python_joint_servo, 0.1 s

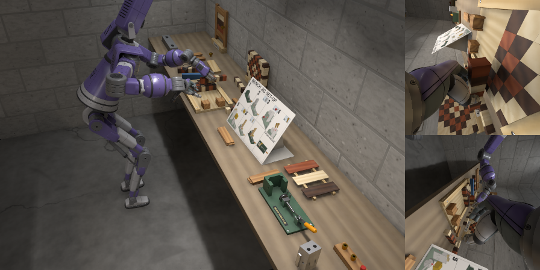R joints 100 117 -81 124 148 -39 -134, 389 -372 1025, 79 0 -62, -1 100 0, 44, tips 15 17 125, 24 76 125, 6 76 125, -10 40 66. L joints 71 19 -47 100 34 -55 -51, 614 -31 916, 77 3 -63, -4 100 0, 21, tips 15 -29 125, 23 -65 125, 6 -65 125, -10 -42 56. Torso joints 404. Base. Camera -136 -1948 1966, 27 76 -59, 94 -33 0
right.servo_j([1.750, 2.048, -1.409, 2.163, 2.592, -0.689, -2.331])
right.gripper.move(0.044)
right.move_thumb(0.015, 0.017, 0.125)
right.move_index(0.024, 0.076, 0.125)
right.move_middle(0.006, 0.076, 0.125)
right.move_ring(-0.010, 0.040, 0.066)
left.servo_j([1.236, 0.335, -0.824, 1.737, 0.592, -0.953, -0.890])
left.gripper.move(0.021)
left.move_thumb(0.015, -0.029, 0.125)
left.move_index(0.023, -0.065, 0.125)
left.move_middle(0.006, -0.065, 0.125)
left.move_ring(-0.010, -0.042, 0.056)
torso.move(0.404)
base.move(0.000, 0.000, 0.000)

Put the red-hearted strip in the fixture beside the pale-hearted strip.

right.move_index(0.024, 0.075, 0.125)
right.move_ring(-0.010, 0.040, 0.065)
left.servo_j([1.192, 0.278, -0.866, 1.840, 0.483, -1.034, -0.804])
left.gripper.move(0.007)
left.move_thumb(0.014, -0.042, 0.121)
left.move_index(0.023, -0.060, 0.123)
left.move_middle(0.006, -0.058, 0.123)
